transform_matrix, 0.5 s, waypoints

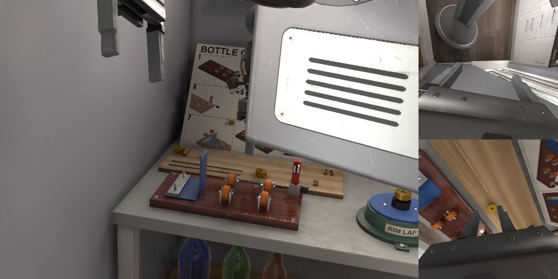R 473 -421 949, 1 -2 -100, 7 -100 2, 40. L 392 45 1223, -42 34 -84, -19 88 44, 110. Camera -72 497 1358, 56 -75 -35, -79 -61 5
right matrix: 0.997 0.071 0.006 0.473 0.071 -0.997 -0.019 -0.421 0.005 0.020 -1.000 0.949; gripper: 0.040
left matrix: -0.890 -0.187 -0.415 0.392 -0.343 0.876 0.340 0.045 0.300 0.445 -0.844 1.223; gripper: 0.110

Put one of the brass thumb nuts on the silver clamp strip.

right matrix: 0.988 0.153 0.003 0.455 0.153 -0.988 -0.004 -0.432 0.002 0.005 -1.000 0.921
left matrix: -0.890 -0.187 -0.416 0.393 -0.343 0.876 0.339 0.046 0.300 0.445 -0.844 1.222
